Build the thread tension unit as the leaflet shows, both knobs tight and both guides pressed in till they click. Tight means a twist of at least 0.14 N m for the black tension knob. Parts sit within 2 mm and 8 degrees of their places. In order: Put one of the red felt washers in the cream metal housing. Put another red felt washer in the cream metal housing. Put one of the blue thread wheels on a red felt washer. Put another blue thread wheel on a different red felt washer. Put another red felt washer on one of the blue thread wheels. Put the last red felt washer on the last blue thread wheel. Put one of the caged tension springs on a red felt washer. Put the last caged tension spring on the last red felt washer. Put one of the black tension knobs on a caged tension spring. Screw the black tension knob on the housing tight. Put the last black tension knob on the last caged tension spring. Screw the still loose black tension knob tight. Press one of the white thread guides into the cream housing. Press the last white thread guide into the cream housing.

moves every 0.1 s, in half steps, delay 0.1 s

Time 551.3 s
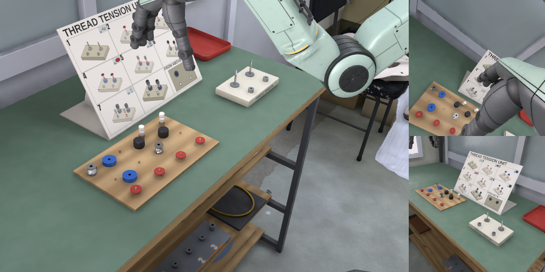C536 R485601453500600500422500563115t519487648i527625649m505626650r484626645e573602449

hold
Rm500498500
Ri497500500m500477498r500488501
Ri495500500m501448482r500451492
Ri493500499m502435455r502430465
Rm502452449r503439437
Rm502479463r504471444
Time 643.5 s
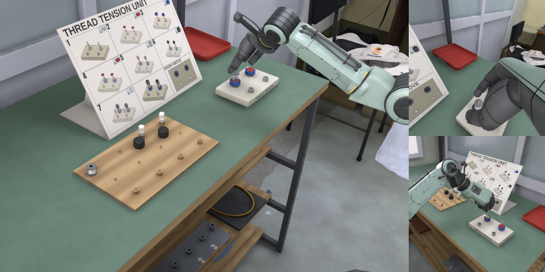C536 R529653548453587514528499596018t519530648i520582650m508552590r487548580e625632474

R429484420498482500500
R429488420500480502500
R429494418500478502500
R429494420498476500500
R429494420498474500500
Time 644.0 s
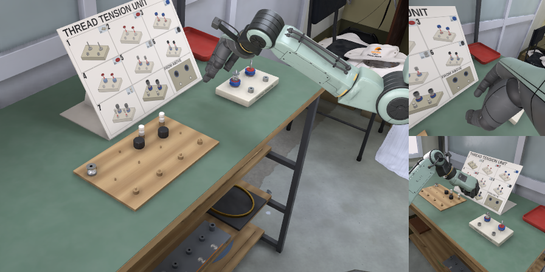C536 R509650525451587505509500600018t519530648i520582650m508552590r487548580e618630471

R429496420500474502500
R429498420500474502500
R429500420498472502500
R429504420498472502500
R429508422500474502500
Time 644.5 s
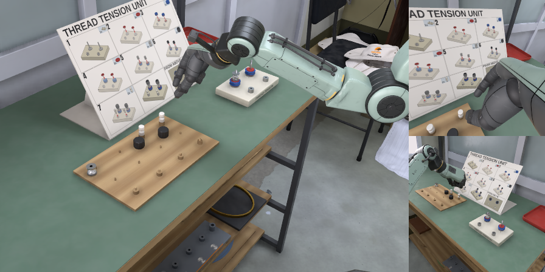C536 R489649502451587492484500599018t519530648i520582650m508552590r487548580e608627467

R429514420500474502500
R429518420500474502500
R431522422498476502500
R432526425498478502500
R432530425499478504500
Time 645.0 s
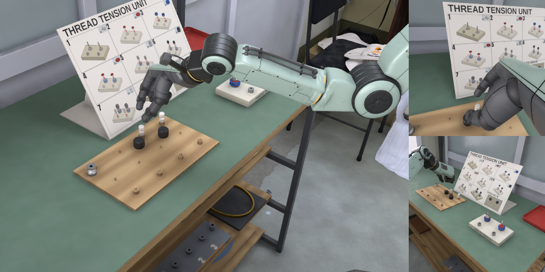C536 R470654479454587481462500592018t519530648i520582650m508552590r487548580e597622463

R432532425499480504500
R436534427500484502500
R441536434500486502500
R454534449498490502500
R468530466498494502500
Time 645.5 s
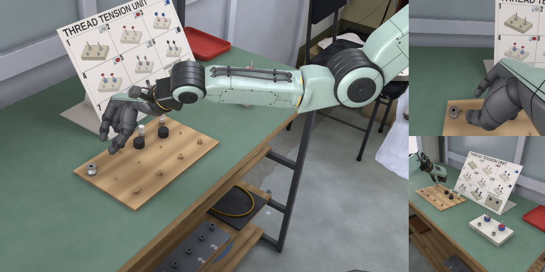C536 R452664459457586473447500585018t519530648i520582650m508552590r487548580e583612457

R484518485
R496506497
R502500502500500500500
R502500502
R498504500
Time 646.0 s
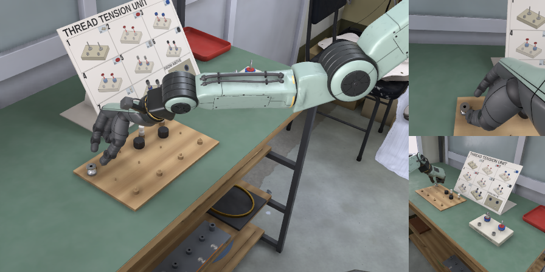C536 R449667455457586472445500584018t519530648i520582650m508552590r487548580e578608456

R487514494
R478526486
R478534486
R488534490
R495522495
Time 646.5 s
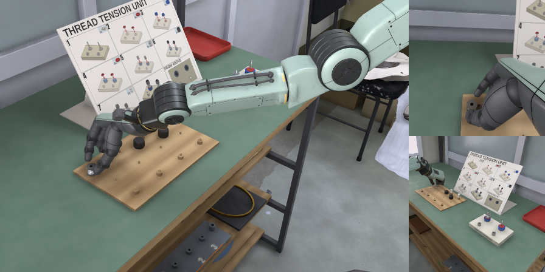C536 R445673452457586472445500584018t519530648i520582650m508552590r487548580e572601454

hold
hold
hold
hold
Rt500502500i500496500
R500500498t500504500i500494500
